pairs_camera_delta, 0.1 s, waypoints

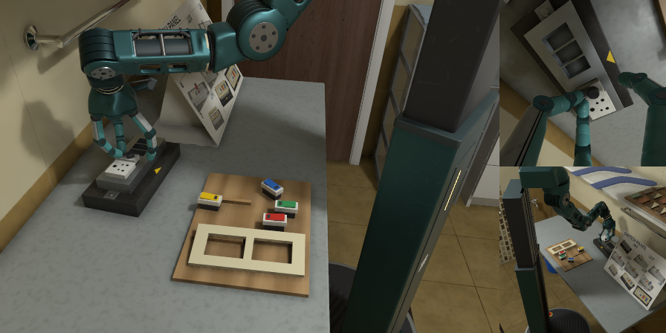R -266 -35 857, -2 81 59, 28 57 -77, 36, tips 0 -8 152, 53 31 152, -8 4 152. Base. Camera 572, 2 -81 -59

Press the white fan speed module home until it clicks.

position x=+3 y=+14 z=+10 rotation rx=+0.6 ry=-0.1 rz=-0.2 grip=-1 thumb thumb_x=+0 thumb_y=+0 thumb_z=+0 index index_x=-1 index_y=+0 index_z=+0 middle middle_x=+1 middle_y=-1 middle_z=-1 | base forward=+0 left=+0 turn_left=+0.0
